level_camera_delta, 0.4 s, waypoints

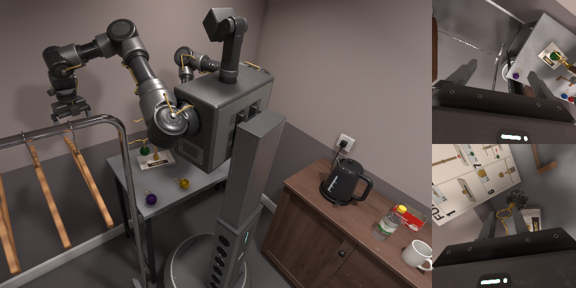R -87 838 1204, -20 86 46, 35 50 -79, 35. L -515 628 863, 0 100 0, 63 0 78, 110. Base. Camera 1038, 6 60 79, 99 -10 0

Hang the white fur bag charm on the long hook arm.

R488512514512496502498 L499498500 B500500500
